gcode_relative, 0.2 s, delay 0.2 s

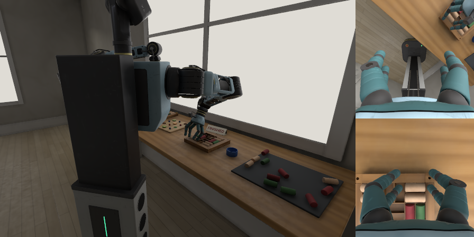R 461 -194 850, -39 31 -87, 63 78 0, 55, tips 19 -36 131, 19 35 131, -19 35 131, -19 -35 131. L 370 -8 1122, 0 0 -100, 0 -100 0, 112, tips 19 66 131, 19 -66 131, -19 -66 131, -19 66 131. Base. Camera -580 -334 1283, 93 20 -29, 21 -98 0

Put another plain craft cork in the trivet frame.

T1 G91 G1 X-6.9 Y-13.7 Z19.6 A0.0 B0.0 C3.5 S55.5
